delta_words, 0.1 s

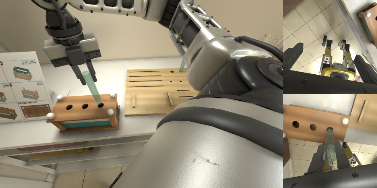R -166 228 268, 0 100 0, 89 0 46, 22. L -358 75 4, 0 100 0, 65 0 76, 110. Base. Head -49 48. Camera 1329, 0 74 67, 100 0 0

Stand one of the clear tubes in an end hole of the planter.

R left 1 down 2 close 22 L right 0
